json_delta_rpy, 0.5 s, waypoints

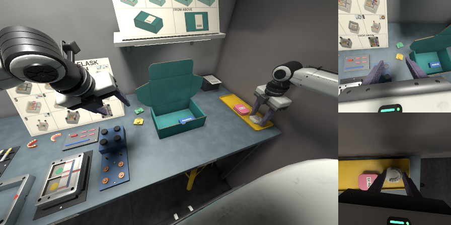R 343 -610 821, -3 -14 -99, -97 23 0, 58. L 516 34 975, 48 -21 -85, -5 -98 21, 80. Base. Head -22 44. Camera 146 -31 1253, 67 -27 -69, -38 -93 0

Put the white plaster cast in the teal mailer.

{"right": {"position": {"x": 10.0, "y": 24.8, "z": 65.0}, "rotation": {"roll": 0.0, "pitch": -0.3, "yaw": 5.7}, "grip": 0.41}, "left": {"rotation": {"roll": 0.1, "pitch": 0.1, "yaw": 0.1}}, "base": {"forward": -0.1, "left": 0.0, "turn_left": 0.0}}
